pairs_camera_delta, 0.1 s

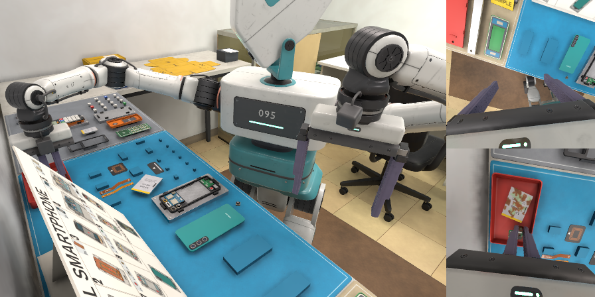R -458 100 781, 0 86 52, 80 -31 52, 13. L 207 89 516, -1 86 52, -90 -23 37, 128. Base. Camera 514, 0 -86 -52

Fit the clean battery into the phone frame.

R: position x=+1 y=-10 z=-6 rotation rx=+0.0 ry=-0.2 rz=-0.1 grip=+9 | base forward=+0 left=+0 turn_left=+0.0
